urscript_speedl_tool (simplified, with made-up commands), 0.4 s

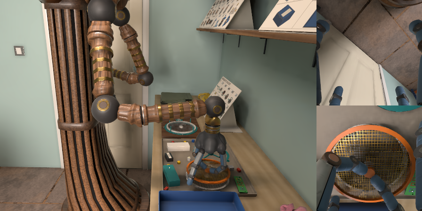R 222 572 880, 0 100 0, 70 0 -71, 16, tips 0 -18 163, 126 0 173, 0 18 163, -122 0 174. L -441 610 1897, 0 100 0, -1 0 -100, 195, tips 0 110 179, 110 0 179, 0 -110 179, -110 0 179. Base. Camera 611, 1 31 95, 100 -2 0

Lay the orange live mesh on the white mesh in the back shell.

right: speedl(in_tool([0.005, -0.007, -0.068, 0.00, 0.00, -0.04]), a=5)
right: rq_move(253)
right: set_thumb([0.000, 0.000, 0.000])
right: set_index([0.000, 0.000, 0.000])
right: set_middle([0.000, 0.000, 0.000])
right: set_ring([0.000, 0.000, 0.000])
left: speedl(in_tool([0.000, 0.000, 0.000, 0.00, 0.00, 0.00]), a=5)
left: rq_move(0)
left: set_thumb([0.000, 0.000, 0.000])
left: set_index([0.000, 0.000, 0.000])
left: set_middle([0.000, 0.000, 0.000])
left: set_ring([0.000, 0.000, 0.000])
set_base([0.000, 0.000, 0.000])
